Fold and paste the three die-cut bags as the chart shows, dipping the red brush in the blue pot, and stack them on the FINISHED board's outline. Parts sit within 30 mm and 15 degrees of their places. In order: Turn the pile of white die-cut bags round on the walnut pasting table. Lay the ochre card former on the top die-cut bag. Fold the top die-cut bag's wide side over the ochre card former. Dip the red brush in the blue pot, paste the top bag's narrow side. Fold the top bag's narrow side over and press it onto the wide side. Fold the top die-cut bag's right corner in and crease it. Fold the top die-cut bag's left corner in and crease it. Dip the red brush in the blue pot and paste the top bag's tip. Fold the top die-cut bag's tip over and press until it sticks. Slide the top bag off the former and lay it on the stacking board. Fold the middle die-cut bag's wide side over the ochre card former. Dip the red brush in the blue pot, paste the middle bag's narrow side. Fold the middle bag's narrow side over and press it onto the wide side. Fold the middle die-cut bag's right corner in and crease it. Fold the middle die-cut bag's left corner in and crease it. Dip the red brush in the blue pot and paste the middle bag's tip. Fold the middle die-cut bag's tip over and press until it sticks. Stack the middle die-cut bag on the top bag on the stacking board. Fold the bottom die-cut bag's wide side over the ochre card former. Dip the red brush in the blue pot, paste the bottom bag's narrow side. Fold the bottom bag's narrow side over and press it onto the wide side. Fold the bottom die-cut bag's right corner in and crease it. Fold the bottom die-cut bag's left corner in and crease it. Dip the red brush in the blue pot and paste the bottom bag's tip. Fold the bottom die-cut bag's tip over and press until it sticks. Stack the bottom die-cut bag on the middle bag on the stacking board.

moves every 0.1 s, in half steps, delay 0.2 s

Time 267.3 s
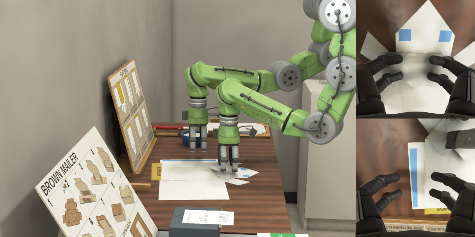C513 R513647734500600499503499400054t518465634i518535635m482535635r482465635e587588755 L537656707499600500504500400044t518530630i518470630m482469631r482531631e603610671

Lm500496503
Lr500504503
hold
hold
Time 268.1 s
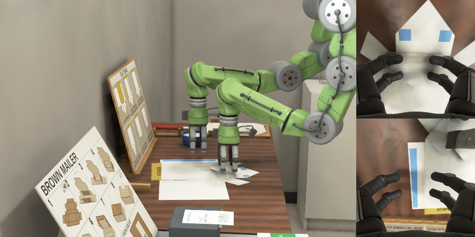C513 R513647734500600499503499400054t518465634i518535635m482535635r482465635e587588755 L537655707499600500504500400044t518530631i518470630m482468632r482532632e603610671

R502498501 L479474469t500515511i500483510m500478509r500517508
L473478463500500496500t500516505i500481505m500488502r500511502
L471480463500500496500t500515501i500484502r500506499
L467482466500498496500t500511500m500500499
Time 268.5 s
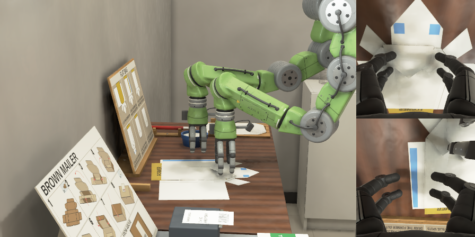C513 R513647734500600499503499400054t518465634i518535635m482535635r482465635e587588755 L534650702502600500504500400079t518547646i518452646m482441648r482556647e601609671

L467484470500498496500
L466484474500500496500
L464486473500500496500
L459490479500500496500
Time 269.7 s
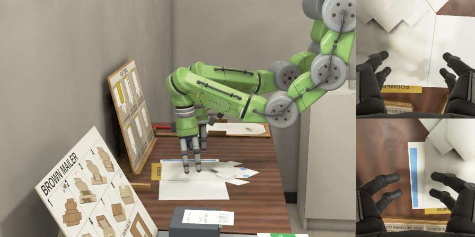C513 R513647734500600499503499400054t518465634i518535635m482535635r482465635e587588755 L506645691513599501505500400105t518560647i518440647m482440647r482561646e574599674

R502504477 L455502513501498498500
R502504470 L456502515502498496500
R504504471e494500493 L456502515502500496500e447454511
R504504471 L458504520499500497500
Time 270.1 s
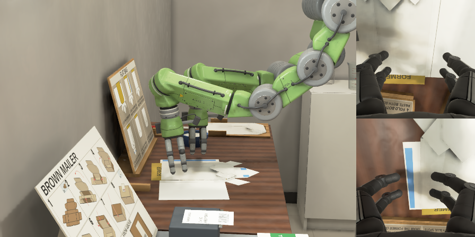C513 R513648731500600499503499400054t518465634i518535635m482535635r482465635e587588755 L497645692516599501506500400105t518560647i518440647m482440647r482561646e563594676

R502504470 L459506528499500497500
R502504472 L462508531501500498500
R503504473 L464506530501498498500
R503502484 L478504519e466466511
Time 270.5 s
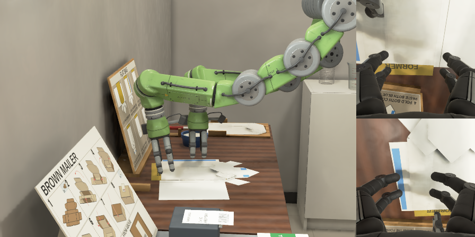C513 R513649724500600499503499400054t518465634i518535635m482535635r482465635e586588752 L486647697520598501506499400105t518560647i518440647m482440647r482561646e551583679

hold
hold
hold
hold
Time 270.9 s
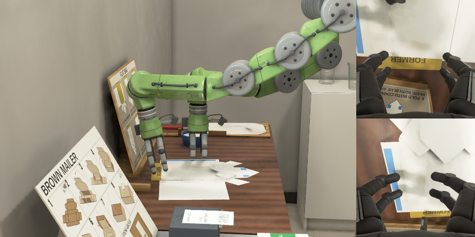C513 R513650721500600499503499400054t518465634i518535635m482535635r482465635e585588751 L482648700521598501507499400105t518560647i518440647m482440647r482561646e544577682

hold
R503498499
R504498500
hold
hold
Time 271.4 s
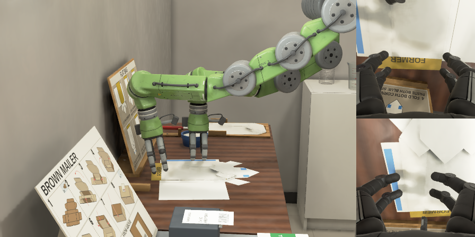C513 R513650721500600499503499400054t518465634i518535635m482535635r482465635e585588751 L482648700521598501507500400105t518560647i518440647m482440647r482561646e544577682

hold
R497520503
R494540504500498500500
R496540505
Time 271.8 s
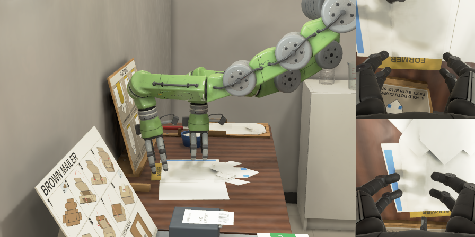C513 R514650721500600499503499400054t518465634i518535635m482535635r482465635e586588751 L482648700521598501507500400105t518560647i518440647m482440647r482561646e544577682

R499526502
hold
R506508501
R513508501500502500500
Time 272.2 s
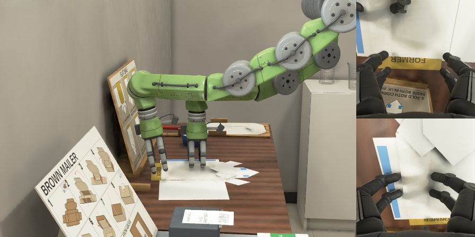C513 R512657722500600499504499400053t518465634i518535634m482534634r482465635e584590751 L482648700521598501507500400105t518560647i518440647m482440647r482561646e544577682

R519508502i500501501
R523508502501502498500m500502501
R524508500501502498500t500500501
R524508500501502498500
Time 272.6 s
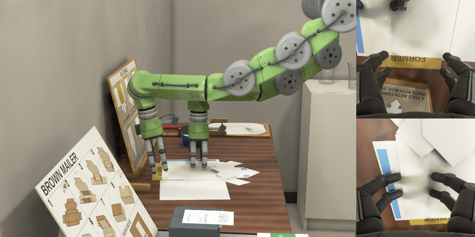C513 R514657722499600498503498400053t518465634i518534634m482534634r482465634e586590751 L482648700521598501507500400105t518560647i518440647m482440647r482561646e544577682

R522508501501502498500i500501502
R515508500t500499501
hold
R508508501
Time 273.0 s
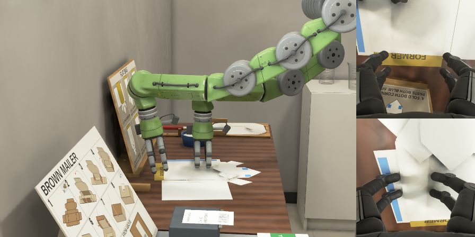C513 R517657721500600498502498400052t518466634i518534634m482535634r482465635e589591752 L482648700521598501507500400105t518560647i518440647m482440647r482561646e544577682

Ri500502501m500502501
hold
R508502501t500498500r500499500
R504496502
R492494503t500499500i500502501m500501501
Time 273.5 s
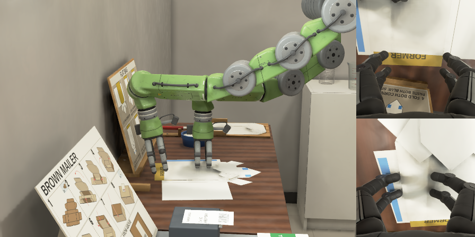C513 R517657721500600498502498400053t518466635i518535634m482535634r482465635e589591752 L482648700521598501507500400105t518560647i518440647m482440647r482561646e544577682

R481494503500496500500t500501500i500501501r500501500
R486504502i500499500m500499500r500501500
R497512501i500499499
Ri500499499m500499499
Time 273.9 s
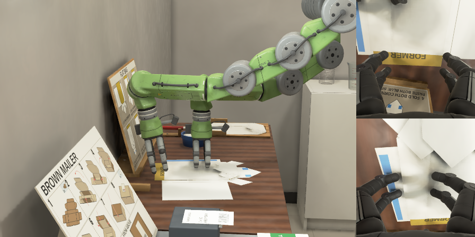C513 R516656722501600498503498400056t518464635i518536636m482537635r482464635e587590752 L482648700521598501507500400105t518560647i518440647m482440647r482561646e544577682

R504508502502500501500m500499500
R504508502i500499500
hold
R504508502t500502498i500496496m500496496r500503496
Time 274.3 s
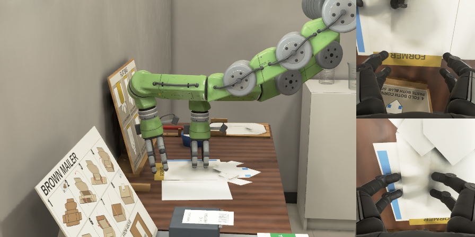C513 R515657722500600498504498400054t518465634i518536634m482536634r482465634e586590751 L482648700521598501507500400105t518560647i518440647m482440647r482561646e544577682

R504512502t500505496i500494496m500494496r500505496
R504514502
Ri500495500m500495500r500500499
Rt500499502
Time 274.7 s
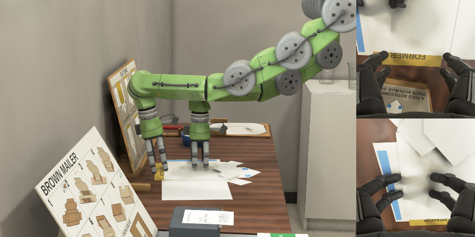C513 R515657722500600498504498400048t518468632i518532631m482532631r482468632e586591751 L482648700521598501507500400105t518560647i518440647m482440647r482561646e544577682

Rt500497503i500499501m500496501r500499501
Rt500501501i500498499m500499499r500504499
Rt500503500i500496498m500497498r500507498
hold
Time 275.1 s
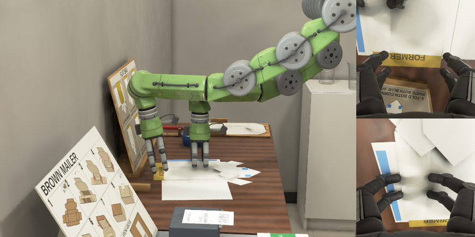C513 R515658722500600498504498400045t518468631i518529630m482528631r482468631e586591751 L482648700521598501507500400105t518560647i518440647m482440647r482561646e544577682

Rm500496499
Ri500496499r500503500
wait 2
R504502500502500501500 L501498498
R505498498504500500500 L500498496500502500500
R505496498506500501500 L501500494
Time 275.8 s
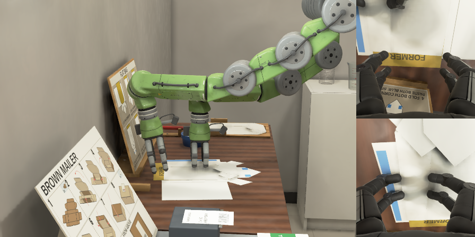C513 R514658722500600499503499400044t518468631i518529630m482529630r482470630e586591751 L482648700521598501507500400105t518560647i518440647m482440647r482561646e544577682

R503494499506500501500t500504498i500495499m500495499r500505499 L501500492
R502494501 L501500492
R502494501i500495499m500494499r500507498 L501498494
R504492500 L501500494
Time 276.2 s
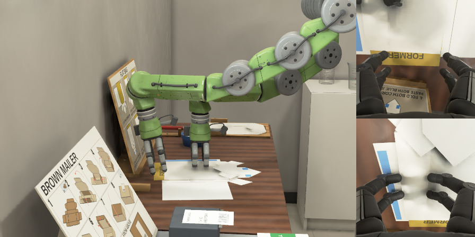C513 R515657722500600503503503400043t518469631i518528630m482528630r482470631e586590750 L482648699521598501506500400105t518560647i518440647m482440647r482561646e544576681

R501490498 L501500494500502500500
R496494489t500505498i500493498m500492498r500509497 L501500494
R491498481499500497500 L501498494
R488498477 L501498494
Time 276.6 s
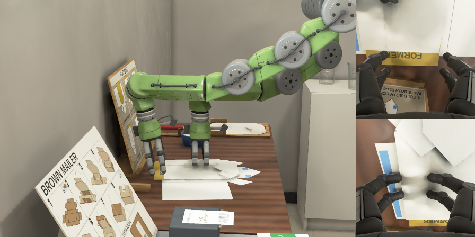C513 R515656721500600503504503400042t518469631i518528630m482528630r482470631e586590750 L481649698521598501505500400105t518560647i518440647m482440647r482561646e543576681

R488498477499500497500 L501500494
R493500486500500496500 L502508496
R498500495500500496500 L504514500
R502500501500500496500 L504516502
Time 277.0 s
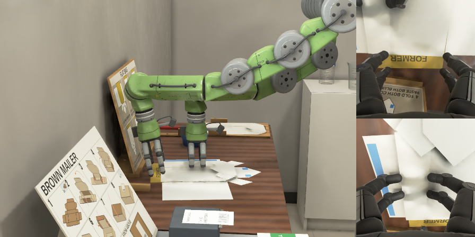C513 R512656717502600503504503400042t518470631i518528631m482528631r482470631e582588747 L480649696521598501505500400105t518560647i518440647m482440647r482561646e543575680

L504514502
L504510500
R502500501501500498500 L504510500
hold
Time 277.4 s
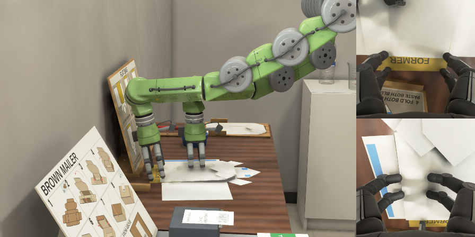C513 R512656716504600502504502400042t518469631i518528630m482527630r482470631e580587746 L480653696521598501505500400105t518560647i518440647m482440647r482561646e541574681

hold
hold
R508498501 Lr500499501
R516498503
R519498502 Lm500501500r500498501
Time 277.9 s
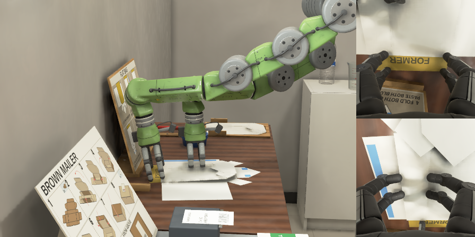C513 R512656716505600502504502400041t518470631i518527630m482527630r482471631e579586746 L480653696520598501505500400105t518560647i518440647m482439647r482561646e541573681

R523498502
R539498502
R556498503
R566498504 Lr500497501
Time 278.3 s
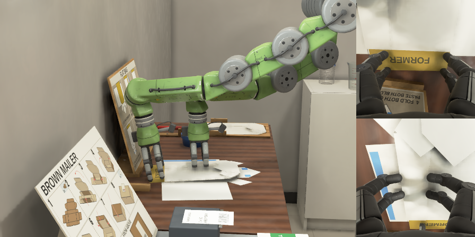C513 R515656717505600502504502400041t518470631i518527630m482527630r482471631e582587747 L480653696520598501505500400105t518560647i518440647m482439646r482562646e541573681

R568496504 Lm500502501
R566496504
R567498502503498499500
R566498504
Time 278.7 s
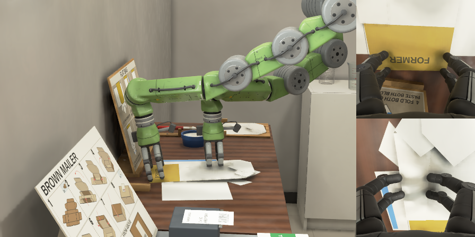C513 R528655717504600502503502400041t518470631i518527630m482527630r482471631e594590751 L480653696520598501505500400105t518560647i518440647m482439646r482561647e541573681

R568500504 Lr500496501
R566500504500500500500
R566498504 Lm500503501
R566496504
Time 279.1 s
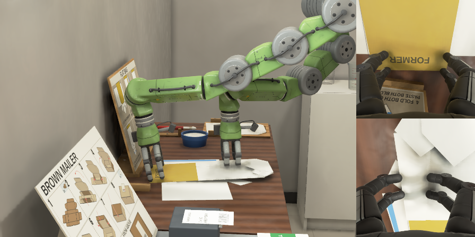C513 R542655718504600503504503400041t518470631i518527630m482527630r482471631e606591756 L480653696520598501505500400105t518560647i518440647m482439646r482561647e541573681

R566498504
R566500504
R564498505 Lr500496500
R551498503 Lr500495500
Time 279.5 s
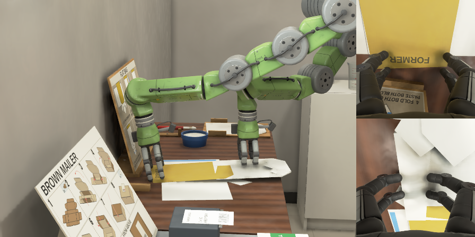C513 R556654719504600503503503400041t518470631i518527630m482527630r482471631e616591762 L480653696520598501505500400105t518560647i518440647m482439646r482561647e541573681

R539500502 Lm500504501
R530500501
R528500502
R519498502 Lr500497501
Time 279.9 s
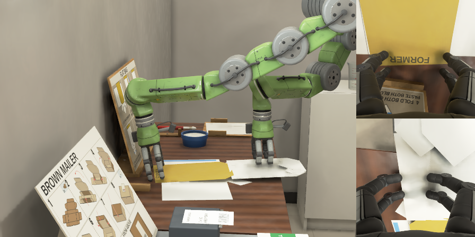C513 R567654719504600503503503400041t518470631i518527630m482527630r482471631e623590768 L480653696520598501505500400105t518560647i518440647m482439647r482560646e541573681

hold
hold
Lm500504501r500498501
hold
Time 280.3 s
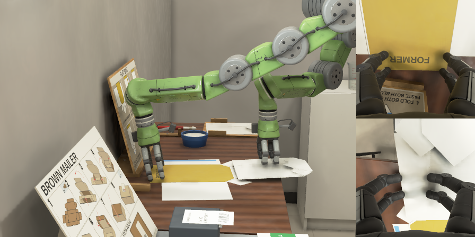C513 R571654720504600503504503400041t518470631i518527630m482527630r482471631e625589770 L480653697520598501505500400105t518560647i518440647m482439647r482560646e541573681

hold
Re500510500 L508506497m500504501r500498501
R501500498e502526501 Le501504498
R501500498e502532501 Lm500505501
